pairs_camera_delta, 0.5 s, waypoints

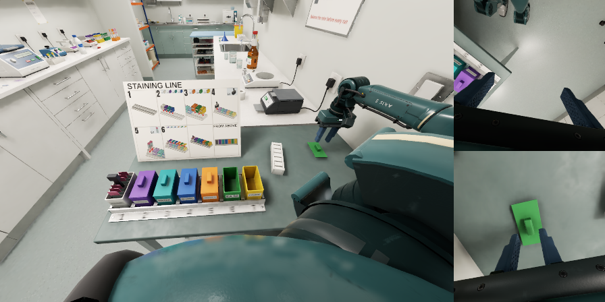R 394 -50 620, 0 71 70, -100 0 0, 32. L -359 136 134, 0 71 70, -82 40 -40, 110. Base. Head -34 45. Camera 467, 0 -71 -70

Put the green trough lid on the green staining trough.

R: position x=+1 y=+33 z=+31 rotation rx=+0.5 ry=+0.4 rz=+0.3 | base forward=+0 left=+0 turn_left=+0.0
